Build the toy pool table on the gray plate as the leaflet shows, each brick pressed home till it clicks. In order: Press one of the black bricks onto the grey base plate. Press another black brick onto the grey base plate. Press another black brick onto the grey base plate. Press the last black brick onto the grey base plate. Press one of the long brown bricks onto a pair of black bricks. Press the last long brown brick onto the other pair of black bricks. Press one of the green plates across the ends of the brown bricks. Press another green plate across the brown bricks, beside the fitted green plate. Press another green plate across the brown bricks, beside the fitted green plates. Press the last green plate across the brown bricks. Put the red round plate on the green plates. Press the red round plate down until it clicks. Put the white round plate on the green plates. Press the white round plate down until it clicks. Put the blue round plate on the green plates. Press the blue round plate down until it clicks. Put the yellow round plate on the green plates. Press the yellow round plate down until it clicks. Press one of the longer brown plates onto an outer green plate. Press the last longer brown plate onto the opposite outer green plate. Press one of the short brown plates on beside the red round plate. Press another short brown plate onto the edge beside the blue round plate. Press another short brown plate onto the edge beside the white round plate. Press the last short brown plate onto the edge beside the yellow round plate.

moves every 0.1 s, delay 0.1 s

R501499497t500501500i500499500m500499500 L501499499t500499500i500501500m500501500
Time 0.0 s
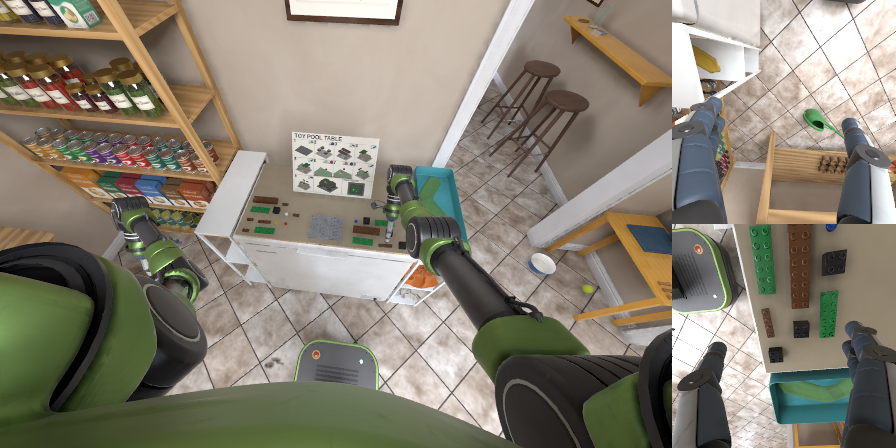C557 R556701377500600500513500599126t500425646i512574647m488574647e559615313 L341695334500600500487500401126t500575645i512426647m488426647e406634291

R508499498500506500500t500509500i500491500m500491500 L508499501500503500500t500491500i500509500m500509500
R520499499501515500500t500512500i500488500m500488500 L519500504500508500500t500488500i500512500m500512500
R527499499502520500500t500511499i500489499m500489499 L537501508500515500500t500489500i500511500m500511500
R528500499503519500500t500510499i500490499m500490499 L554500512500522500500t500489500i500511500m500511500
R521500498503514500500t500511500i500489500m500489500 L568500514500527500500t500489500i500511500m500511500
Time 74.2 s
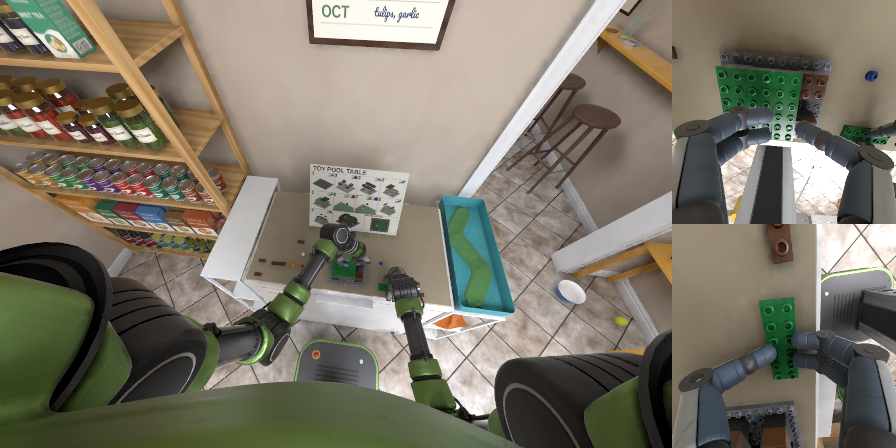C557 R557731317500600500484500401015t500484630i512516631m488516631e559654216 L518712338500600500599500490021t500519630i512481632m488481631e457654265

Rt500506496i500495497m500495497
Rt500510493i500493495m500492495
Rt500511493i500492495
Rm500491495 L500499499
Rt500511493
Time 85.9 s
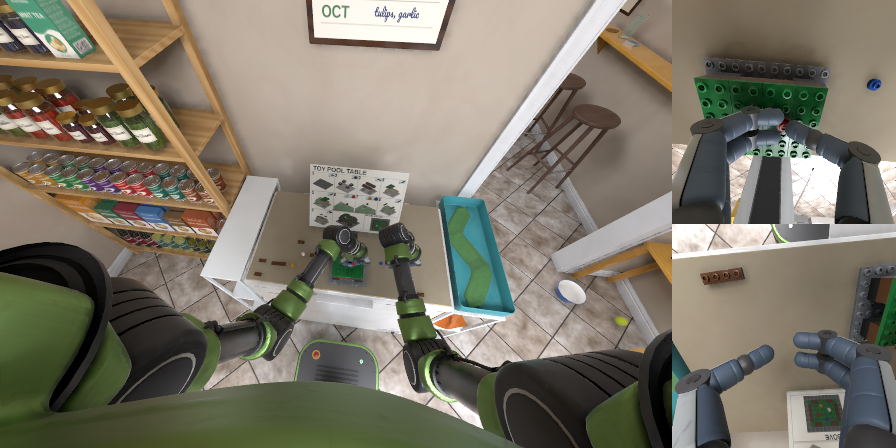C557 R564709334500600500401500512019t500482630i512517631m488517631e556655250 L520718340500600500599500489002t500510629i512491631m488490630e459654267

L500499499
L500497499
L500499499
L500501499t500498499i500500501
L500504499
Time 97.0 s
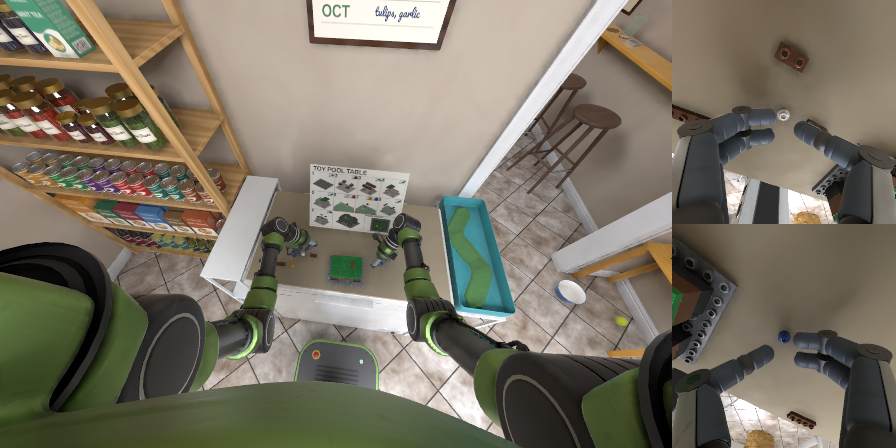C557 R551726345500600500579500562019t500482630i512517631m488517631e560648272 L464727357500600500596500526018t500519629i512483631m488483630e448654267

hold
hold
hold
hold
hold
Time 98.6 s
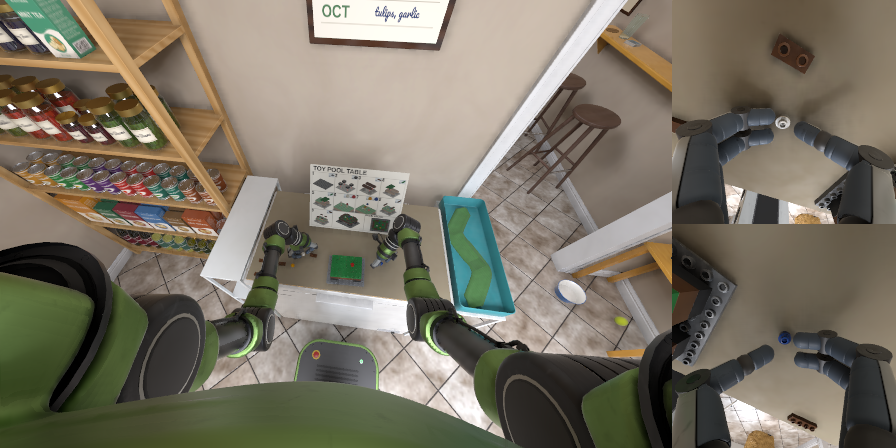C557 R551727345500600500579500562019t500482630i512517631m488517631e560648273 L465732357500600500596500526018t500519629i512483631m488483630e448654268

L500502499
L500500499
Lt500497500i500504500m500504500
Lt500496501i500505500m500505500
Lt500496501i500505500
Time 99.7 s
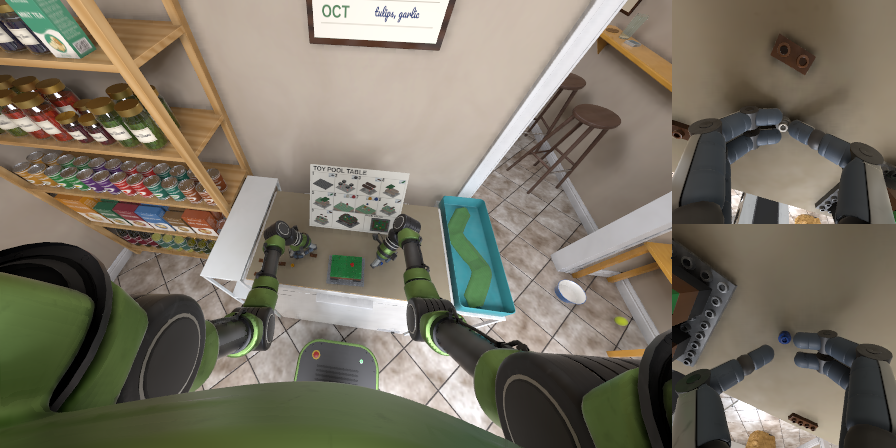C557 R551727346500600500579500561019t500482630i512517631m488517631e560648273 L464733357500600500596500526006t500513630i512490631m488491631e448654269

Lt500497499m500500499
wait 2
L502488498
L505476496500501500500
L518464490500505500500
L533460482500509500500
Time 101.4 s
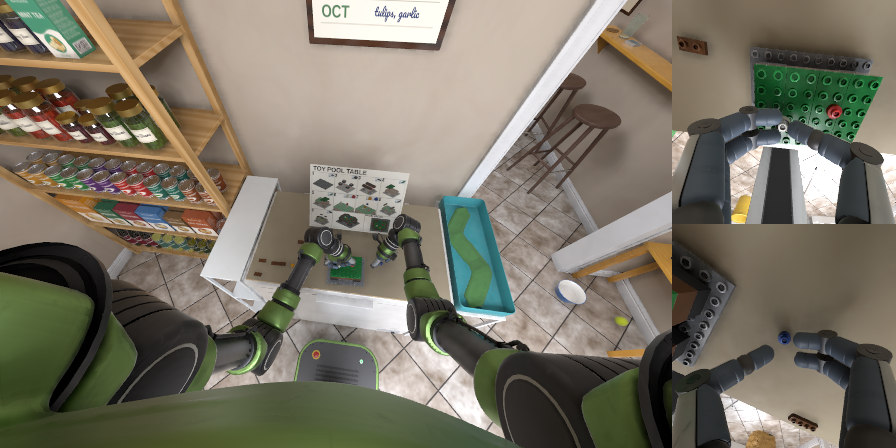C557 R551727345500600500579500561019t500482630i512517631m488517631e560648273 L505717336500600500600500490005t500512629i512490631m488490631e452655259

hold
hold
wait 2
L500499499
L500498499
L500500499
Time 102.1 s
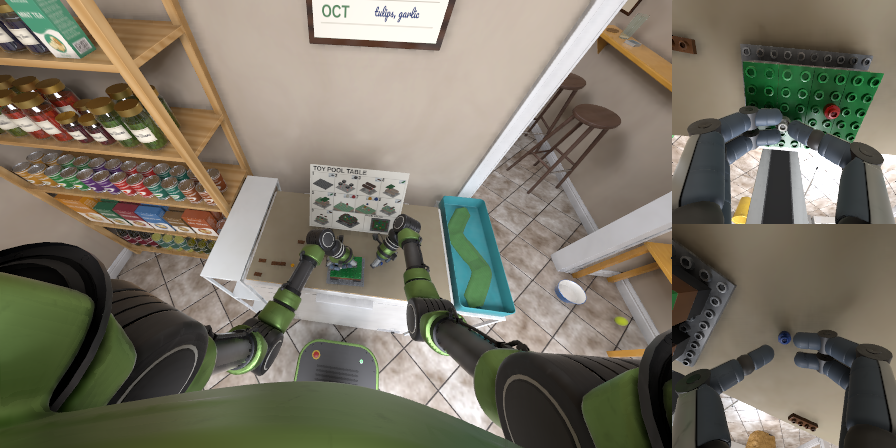C557 R551727345500600500579500561019t500482630i512517631m488517631e560648273 L506719336500600500599500490005t500512629i512490631m488490631e453655259

L500503499
L500506499
L500506500
L500505499i500502500
Lm500502499
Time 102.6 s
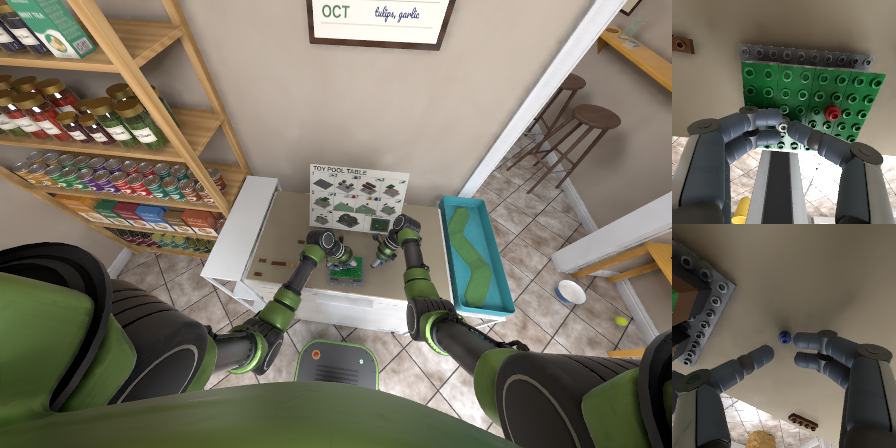C557 R551727346500600500579500561019t500482630i512517631m488517631e560648273 L506719336500600500599500490004t500511628i512490630m488491630e453655260

hold
hold
L500502499i500501500m500501499
L500500499t500501500i500500501m500500501
L500499499t500502500i500498500m500498500
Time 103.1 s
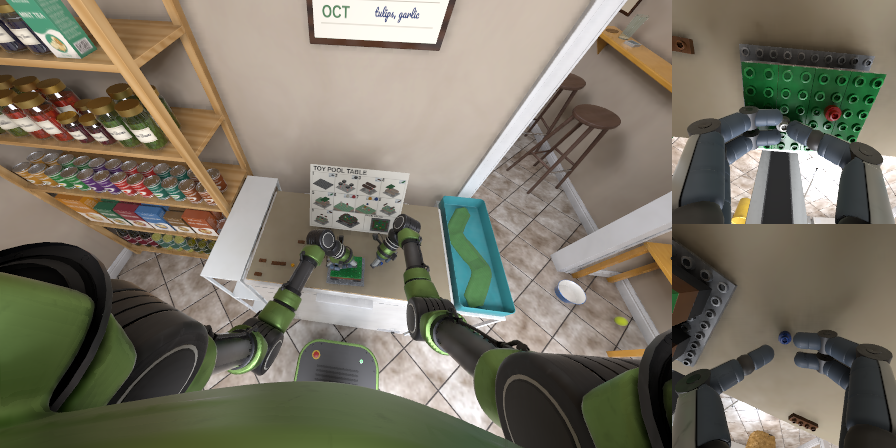C557 R551727346500600500579500561019t500482630i512517631m488517631e560648274 L506719336500600500599500490004t500511628i512490630m488491630e453655260

L500498499t500503500i500497500m500497500
L500493499t500505500i500495500m500495500
L498488499t500501500i500499500m500499500
L493489499t500500501i500499500m500499500
L489494500m500499500
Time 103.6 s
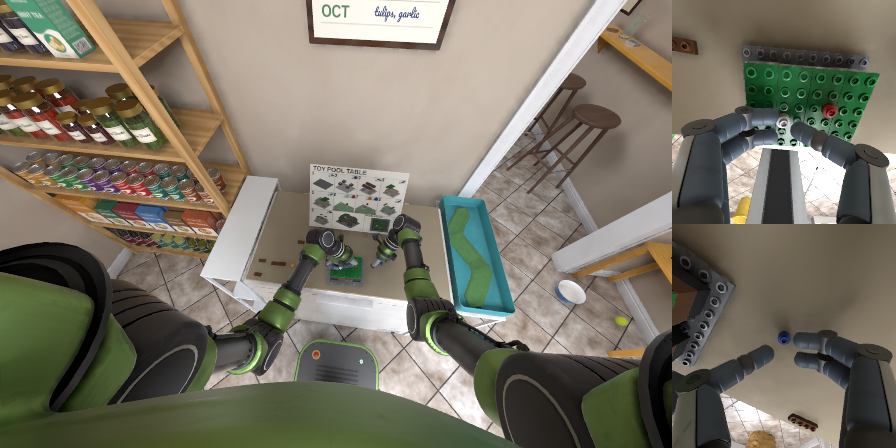C557 R551727345500600500579500561019t500482630i512517631m488517631e560648273 L506717336500600500599500490011t500515628i512486630m488487630e453655259

L490501499t500501501
L493505499
L497506499
L499505499
L500505499
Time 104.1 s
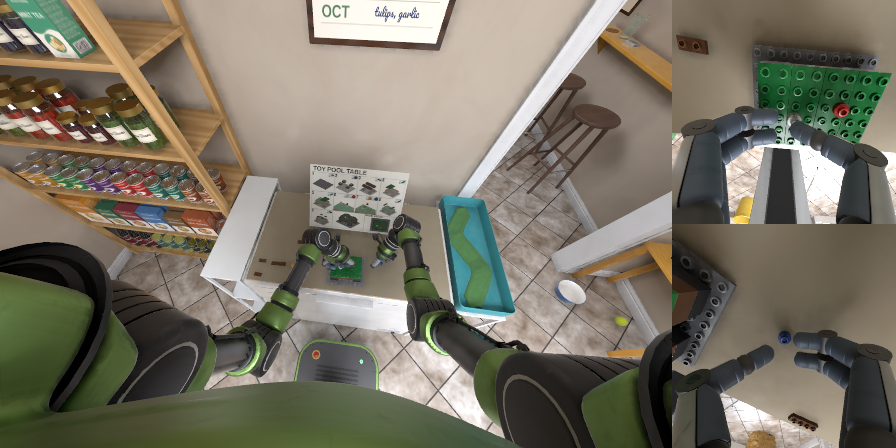C557 R551727345500600500579500561019t500482630i512517631m488517631e560648273 L503718336500600500599500490011t500514628i512486630m488486630e452655259

L500505499
Lt500502502
Lt500502503
Lt500503503
L498504499t500504504
hold
Lt500505505
R500502500 L499503499t500512504i500494500m500494500
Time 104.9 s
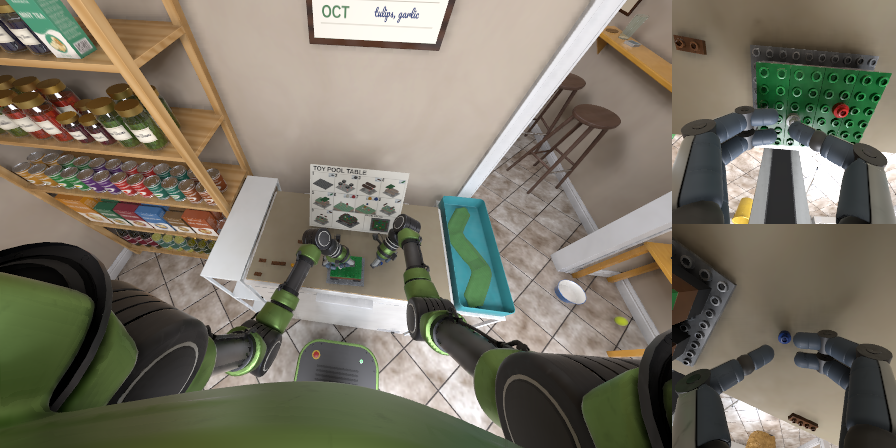C557 R551727346500600500579500561019t500482630i512517631m488517631e560648274 L503718337501600500599499490010t500513628i512486630m488486630e452655259

R500506500 L499502499t500513504
R500510500 L499500498t500514504
R500513499 L500500498t500512504
R500512499 L500495499t500500499
R500509498 L500491498t500495498
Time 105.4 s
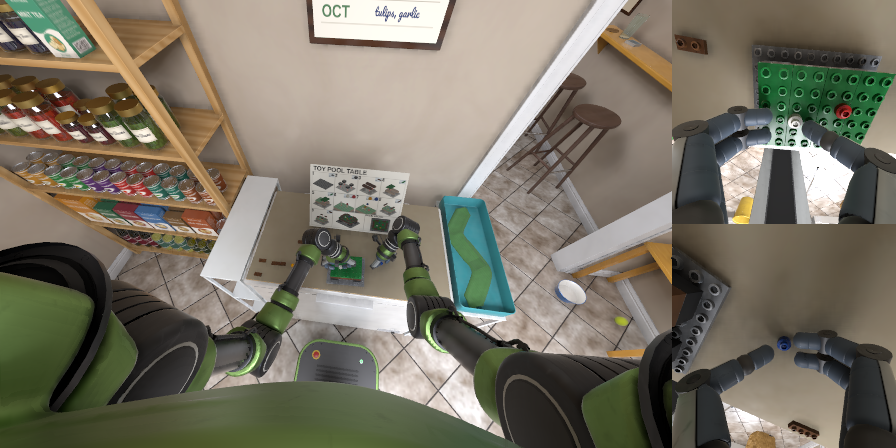C557 R551731345500600500579500561019t500482630i512517631m488517631e560648274 L503718336500600500599500490030t500527632i512480630m488480630e452655258

R499505499t500505500i500495500m500494500 L500485498t500494498
R499502499 L500480498
Rt500505500i500495500m500494500 L500477499
Rt500505500i500495500m500494500 L500475500
Rt500505500i500495500m500494500 L500479500
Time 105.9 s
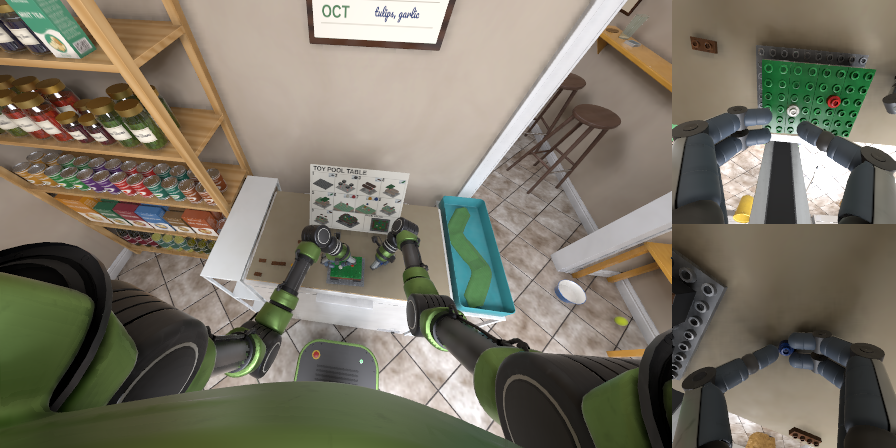C557 R551733346500600500579500561008t500487629i512512631m488511631e560647275 L503711336500600500599500490024t500521630i512480630m488480630e452655258

Rt500500499i500499499m500499499
R500501499t500501498i500498498m500498498 L499494499
Rm500499498
Rt500502499i500499499
hold
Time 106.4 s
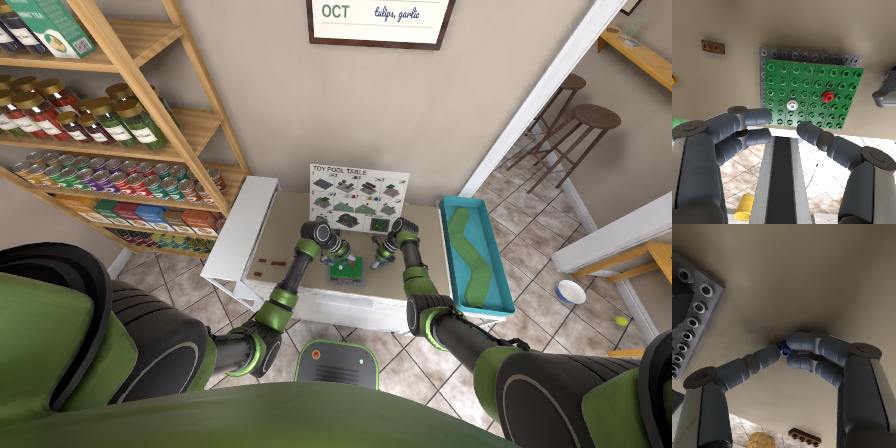C557 R551733346500600500579500561006t500488629i512511630m488510631e560647275 L503707336500600500599500490024t500521630i512480630m488480630e452655258

R500498499 L498499499500499500500t500497500i500503500m500503500
R499491499 L490497500500493500500t500498499i500501500m500501500
R497482499 L479495502500485500500t500498500i500502500m500502500
R489471498t500501500 L462496505500474500500t500498499
R478465497 L448499507500466500500t500500501i500500501m500500501
R463465496500499500500t500501500 L436504508500458500500t500498499i500501499m500501499
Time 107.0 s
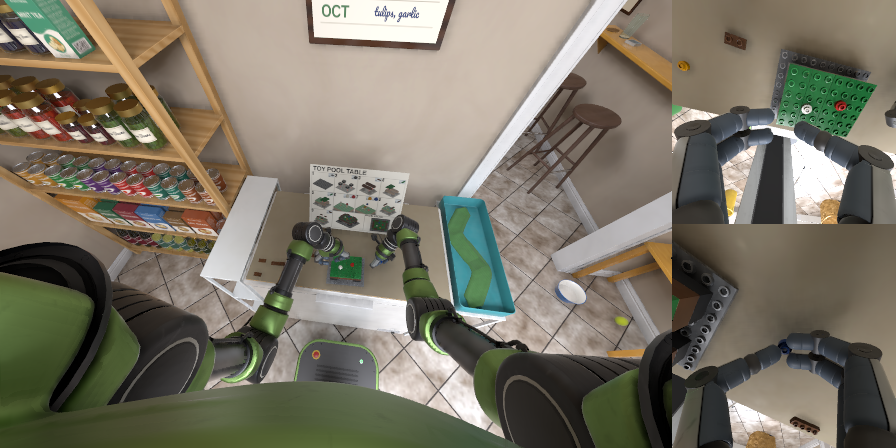C557 R549727345500600500579500561005t500489629i512511630m488509630e559648273 L495706337500600500600500509019t500518629i512482630m488482630e450656255

R450469496 L430509509500454500500t500500501i500501500m500501500
R442476496500499500500 L428515510500452501500
R439483496500499500500i500498500 L430522510501453501500
R442490496 L438529509501458501500
R448496496m500499500 L449534507501465501500
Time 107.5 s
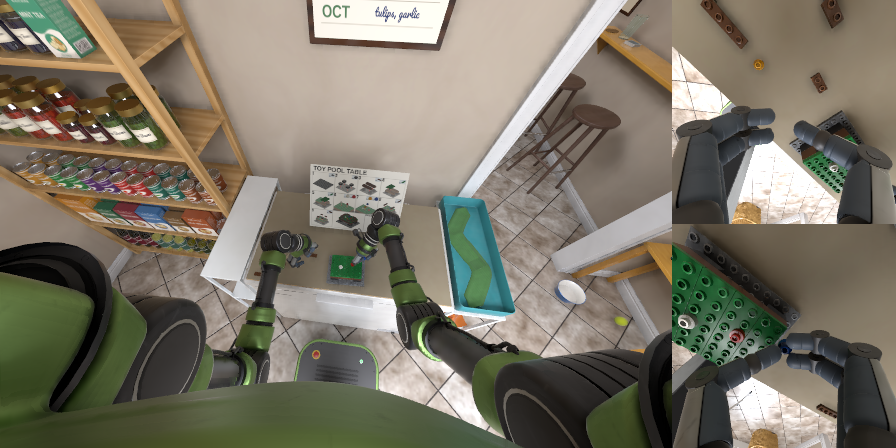C557 R528716345501600500578499562004t500489629i512511631m488509630e554649270 L467711342501600499573500568018t500518630i512483631m488483630e448656245

R456501497500499501500 L464536504500476501500
R465503497m500498500 L477534502500484501500
R476505498 L488528501t500500499
R486507498t500502500i500498499 L495520500
R493508498 L499512499501499501500
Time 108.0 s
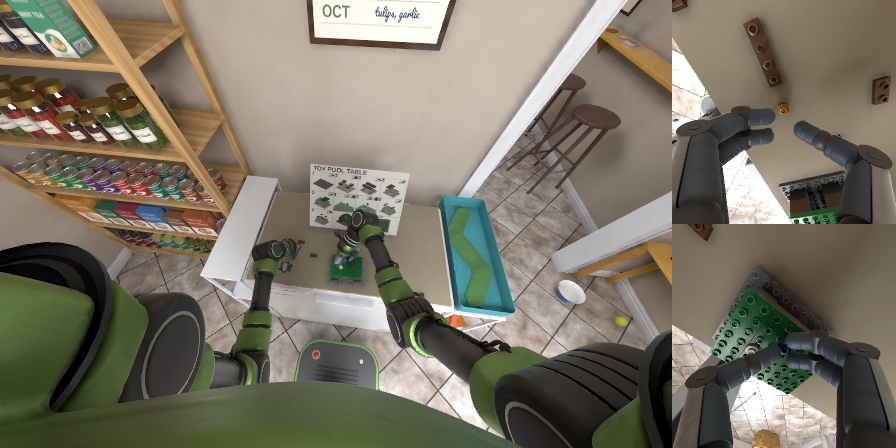C557 R512717344500600500578500563004t500489629i512510631m488508631e549648272 L454725343501600499550500587018t500518630i512483631m488483631e449656243

R498507499
R500505499t500502499m500498499
R500502499
hold
hold
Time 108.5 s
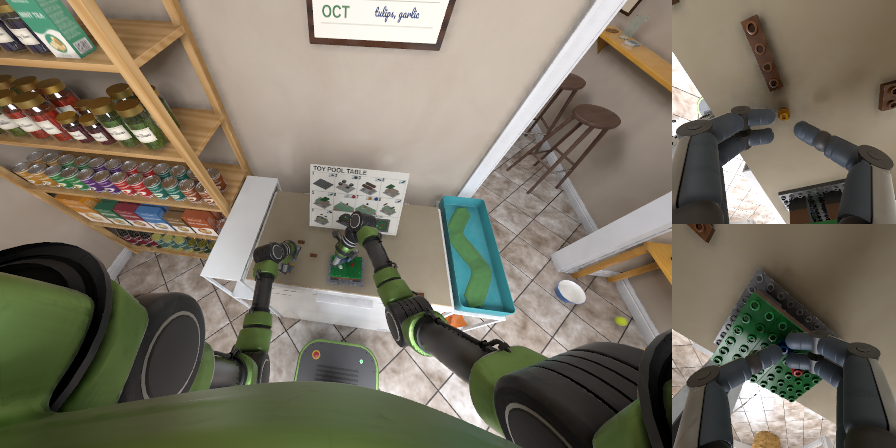C557 R511719344500600500578500563003t500490629i512510631m488508631e548648273 L454727344500600500549500587018t500518629i512483631m488483631e449656243

R500499498
R501498498
R501499498
R501501498
R501503498
R500505498
R500505498
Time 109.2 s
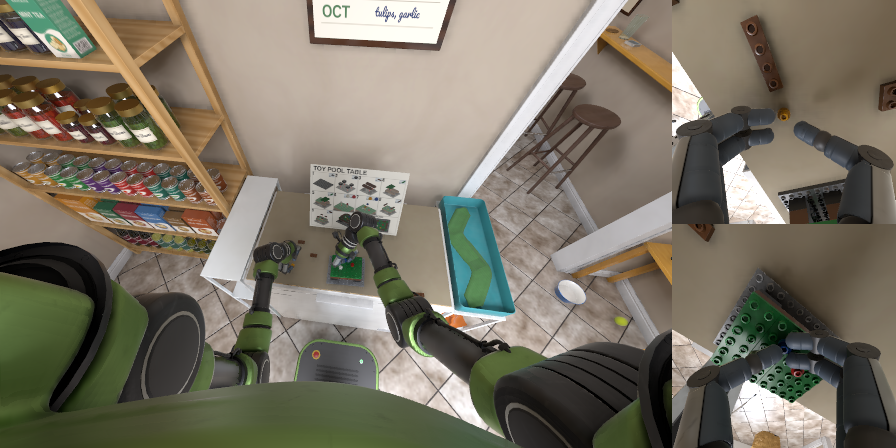C557 R511719343500600500578500563003t500490628i512511631m488508631e548648272 L454727343500600500550500587018t500518629i512483631m488483631e449656243

hold
hold
R500502498
R500501498t500500501i500499500m500499500
R500500498t500499500i500501500m500501500
R500499498t500498500i500502500m500502500
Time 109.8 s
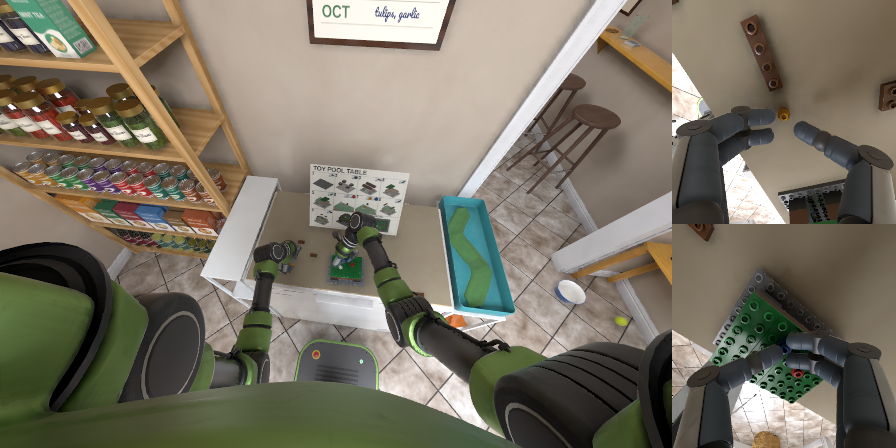C557 R511719343500600500578500563003t500490628i512511631m488508631e548648273 L454727344500600500550500587018t500518629i512483631m488483631e449656243

R500494498t500496500i500504500m500504500
R502490499t500499500i500501500m500501500
R506490504t500498500i500501500m500504500
R510494508t500498501
R510500508
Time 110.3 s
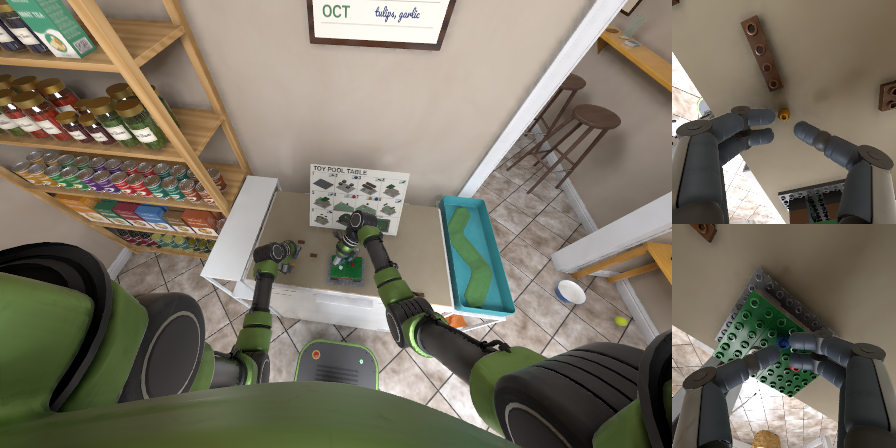C557 R512717344500600500578500563009t500487628i512513631m488512631e548648272 L454727344500600500550500587018t500518629i512483631m488483631e449656243

R507505504t500498501
R503506501
R501505499
hold
R501506499
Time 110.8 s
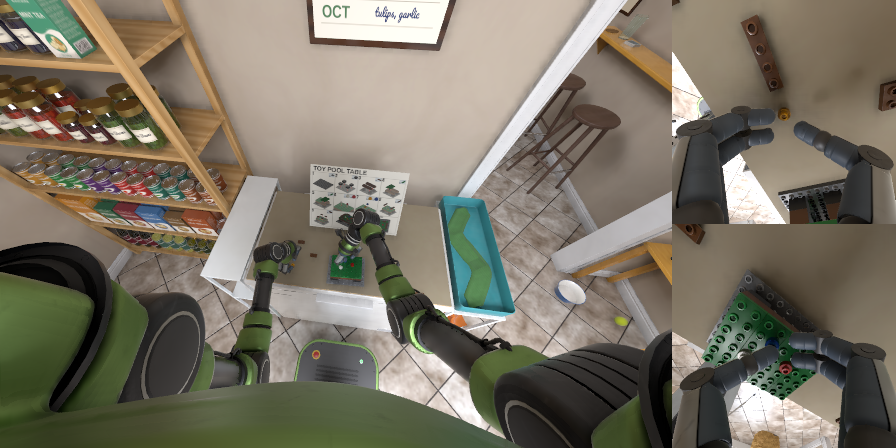C557 R514718346500600500578500563011t500486628i512514631m488514631e549647274 L454727344500600500550500587018t500518629i512483631m488483631e449656243

Rt500498503
hold
Rt500497504
hold
Rt500496505
hold
R501504499t500489505i500506500m500506500 L501502500
R501502499t500487505 L501506500
R501501498t500486505i500505500 L501511500
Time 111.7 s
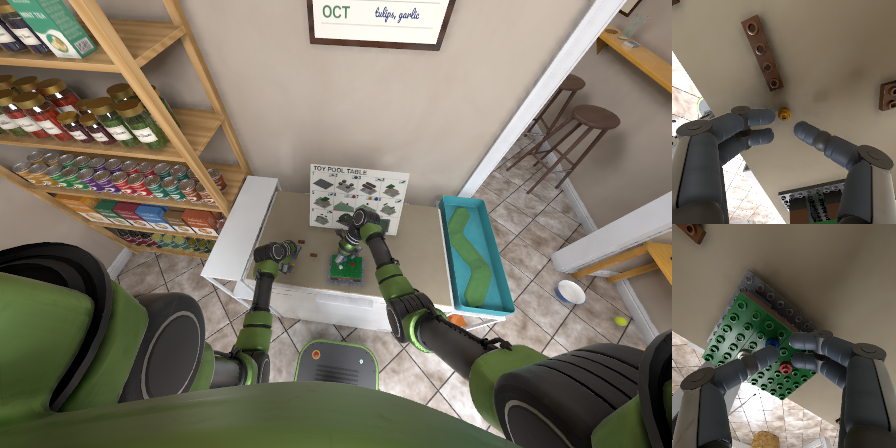C557 R514718346499600500578501563012t500486628i512515631m488515631e549647275 L454727344500600500550500587018t500518629i512483631m488483631e449656244

R500500497t500487505 L500513499
R499498496t500489504 L500512499
R499494496 L499509498
R500486499t500504498 L500506499t500496500i500505500m500505500
R501480499t500507497
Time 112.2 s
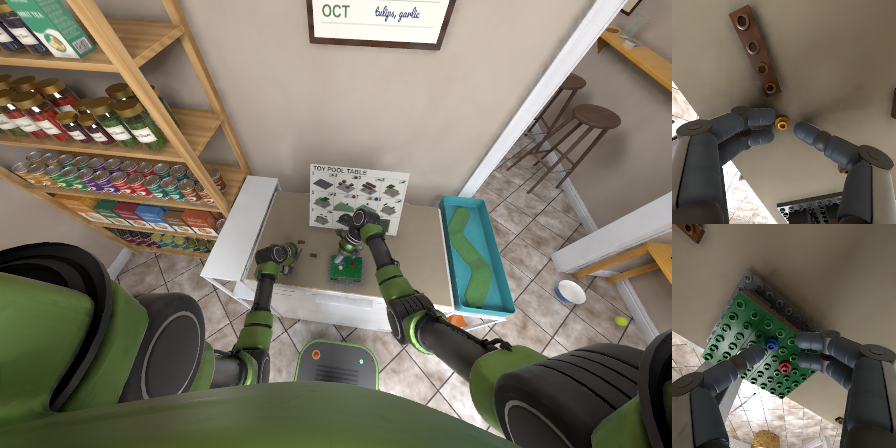C557 R514717345500600500578500563032t500471633i512520631m488520631e549647273 L454732343500600500550500587018t500518629i512483631m488483631e449656244

R501476499 Lt500496500i500505500m500505500
R500475499 Lt500496500i500505500m500505500
R500479499t500502499 Lt500496501i500505500m500505500
L500500498t500496501i500505500m500505500
R500494499 Lt500499499i500501499m500501499
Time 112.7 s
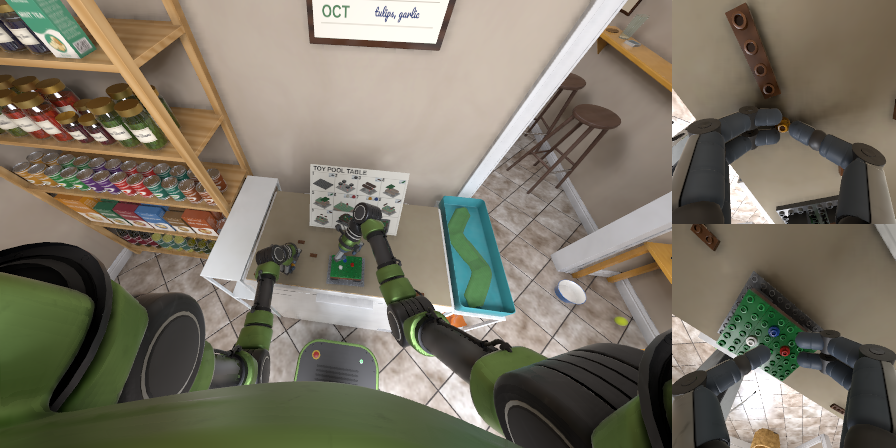C557 R514708345500600500578500563025t500478630i512520631m488520631e549648273 L454733344500600500550500587006t500513629i512490631m488490631e449656245

Lt500499498i500501498m500501498
hold
hold
R510497494500509500500t500503500i500497500m500497500 L501491498
R520495489500519500500t500502499i500498499m500498499 L503482498
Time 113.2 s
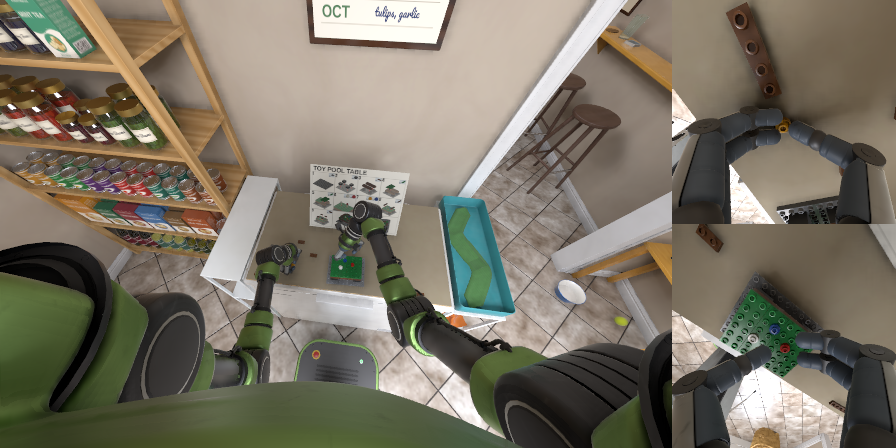C557 R514707345500600500578500563024t500479629i512520631m488520631e549648273 L454733344500600500550500587006t500513629i512490630m488490630e449656244

R535495481500533500500t500503500i500497500m500497500 L512472497500502500500
R547497476500544500500t500502499i500499499m500499499 L524468495500504500500
R557499471500553500500t500501500i500499500m500499500 L538468492500507500500
R562501468500559500500t500501500i500499500m500499500 L549472489500509500500
R565503467501562500500t500499501i500500501m500500501 L557477487500510500500
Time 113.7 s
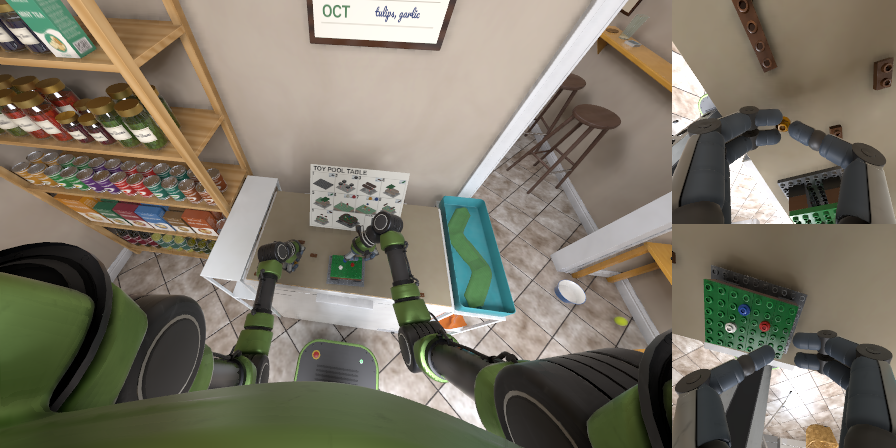C557 R528705339500600500598500520018t500482629i512517630m488517630e556654256 L460723342500600500553500585006t500513629i512490630m488490630e448656242

R565505467501563499500t500500501 L560482487500510500500
R565507467500563499500 L562487487500511500500
R565510467500563499500m500499500 L562491487500511499500
R565514467500563499500 L562494487500511499500
R564518467501562499500 L560496487500511499500
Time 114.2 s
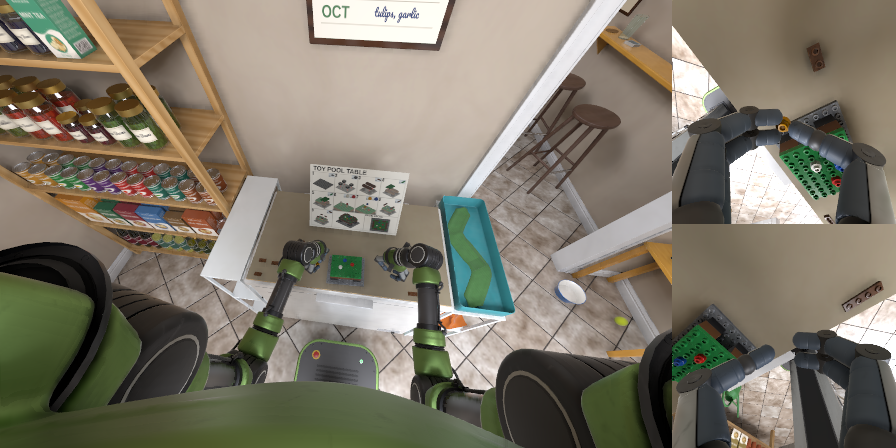C557 R556708326500600499576500435018t500482630i512517631m488517631e557656229 L485716338499600500565500576006t500513629i512490630m488490630e446656243

R560523470501557499500 L555498488500510499500
R554528473501551499500 L549500489500509499500
R541531479500539498500 L541503490500507499500
R529531485500527498500 L533504492500506500500
R516527491500515498500 L522506494500504500500
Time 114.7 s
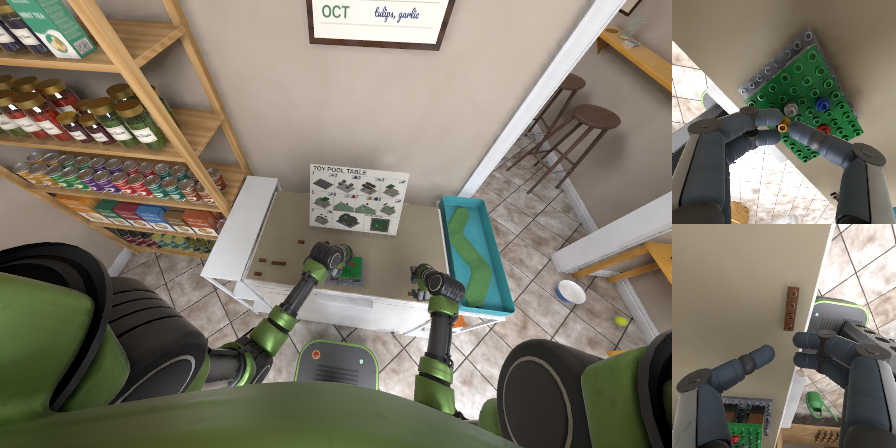C557 R579718314499600500506500400017t500482630i512517631m488516631e550653216 L508715333500600500575500566006t500513629i512490630m488490630e448656249

R508521495500507499500 L514506497
R503513497500503499500 L506507497
R500506499 L502506498
L500504499
hold
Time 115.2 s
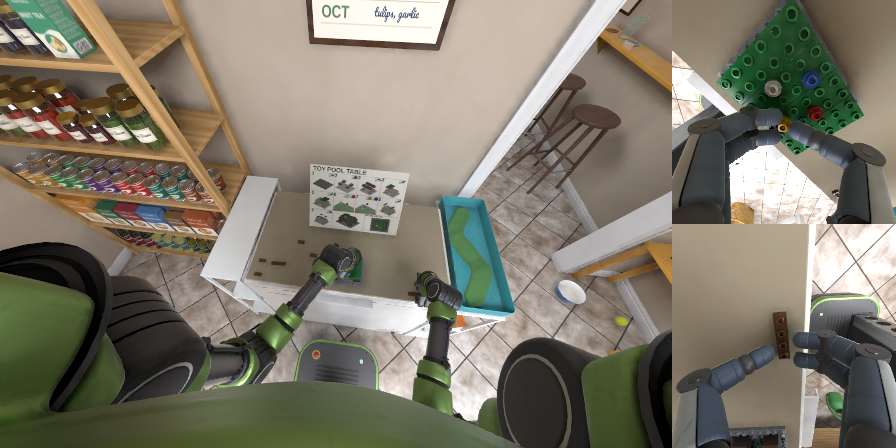C557 R584726312500600500492500400017t500482630i512517631m488516631e549653216 L514718332500600500577500563006t500513629i512490630m488490630e449656251

hold
hold
hold
L498499499
hold
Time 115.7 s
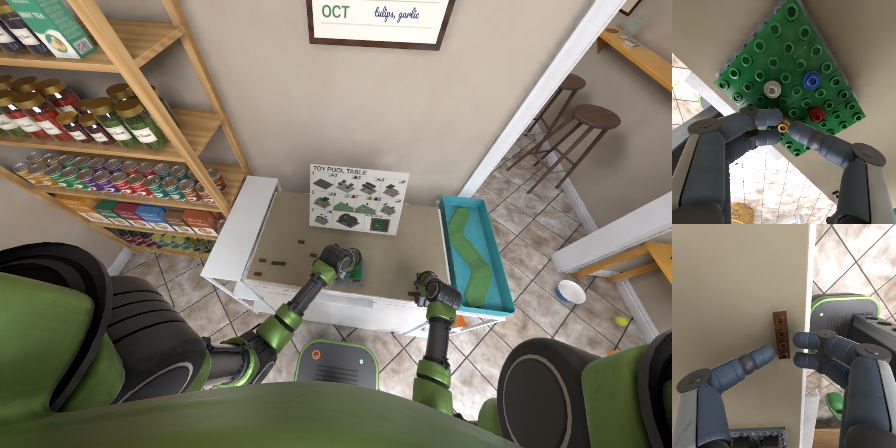C557 R584726312500600500492500400017t500482630i512517631m488516631e549653216 L514719332500600500577500563006t500513629i512490630m488490630e449656252

L498500499
L498502499
L499504499
L499505499
hold
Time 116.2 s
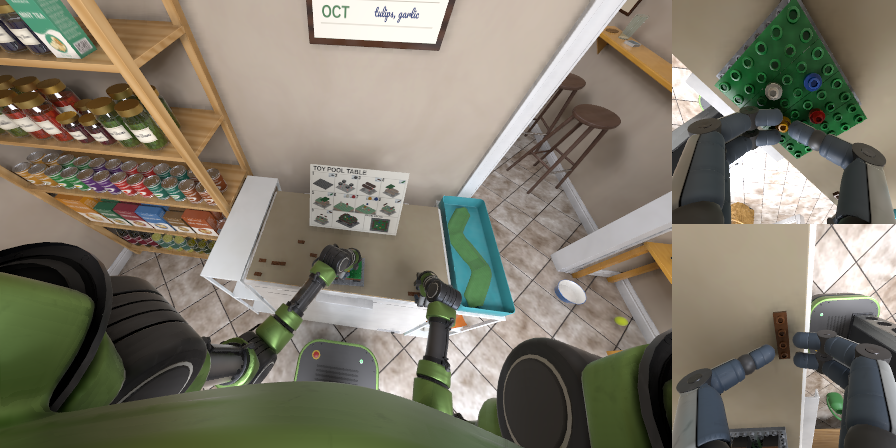C557 R584726312500600500492500400017t500482630i512517631m488516631e549653216 L514719332500600500577500563006t500513629i512490630m488490630e449656251

L499503499
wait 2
L500502499t500499500m500500501
L500501499t500499500i500500501m500500501
L500500499t500502500i500498500m500498500
L499499499t500503500i500497500m500497500
L499493499t500503500i500497500m500497500
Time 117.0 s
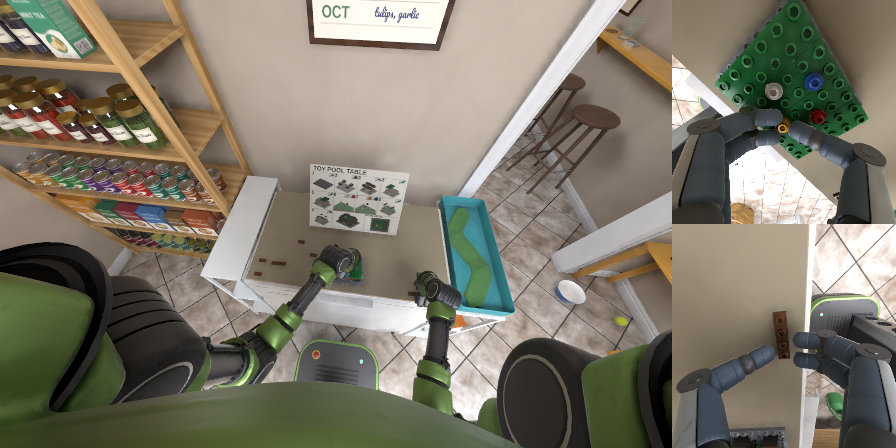C557 R584726312500600500492500400017t500482630i512517631m488516631e549653216 L514719332500600500577500563007t500514629i512490630m488490630e449656252

L499488498t500501500i500499500m500499500
L495488495t500498500i500499500m500499500
L492493492t500498501m500499501
L492500493t500499501i500499501
L495505496m500499501
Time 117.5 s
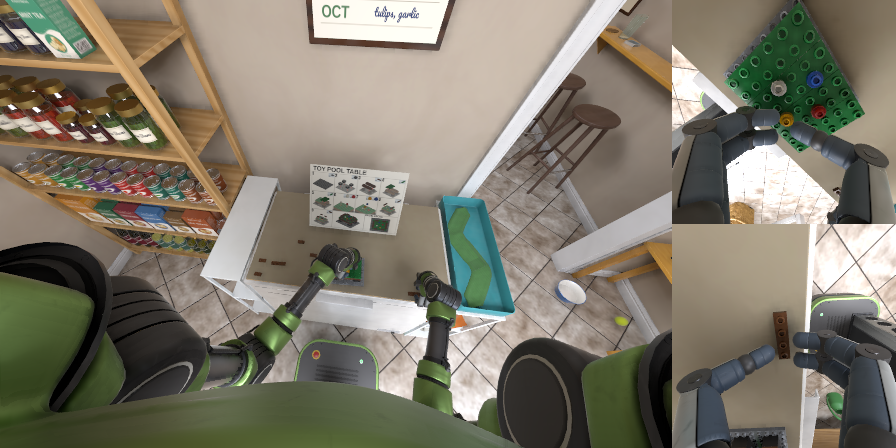C557 R584726312500600500492500400017t500482630i512517631m488516631e549653216 L512716331500600500577500563010t500515629i512487630m488487630e448656250

L498506498
L499506499t500501500m500499500
L500505499t500501501
L499505499t500502501
hold
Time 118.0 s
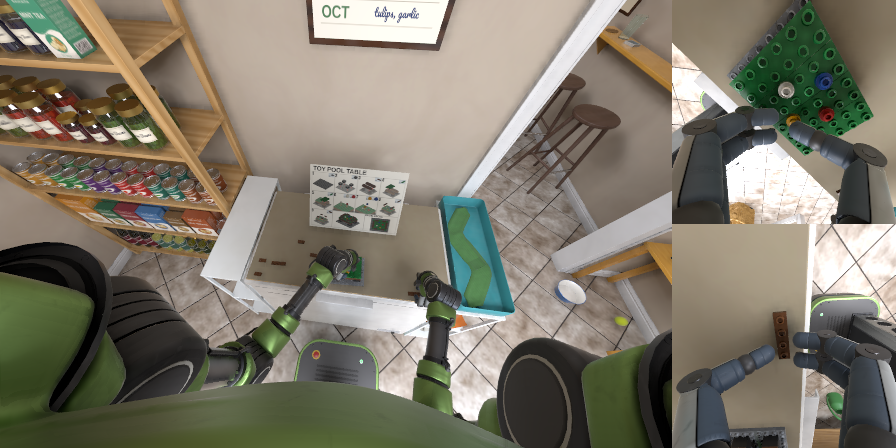C557 R584726312500600500492500400017t500482630i512517631m488516631e549653216 L511718330500600501577500563010t500513628i512486631m488486631e447656249

Lt500503503
hold
Lt500504504
hold
Lt500505504
R500502499 L499504498t500512504i500494500m500494500
R499506499 L499502498t500514504
R499510499 L499501499t500515504i500495500
R499512499 L500501500t500512504
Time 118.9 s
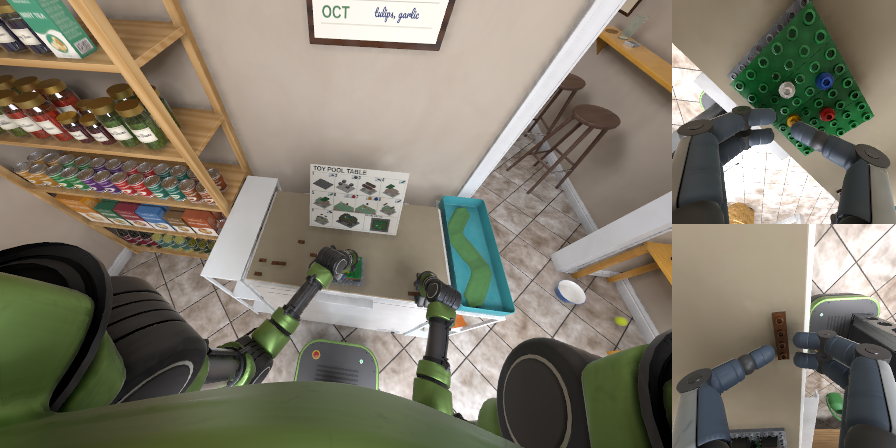C557 R584727312500600500492500400017t500482630i512517631m488516631e549653216 L511718330500600501577499563018t500517628i512482631m488482631e448656249

R500510499t500505500i500494500m500495500 L500495500t500499499
R500508499 L500491499t500494498
Rt500505500i500494500m500495500 L500485498
R499502499t500505500i500494500m500495500 L500480499
Rt500505500i500494500m500495500 L499476499
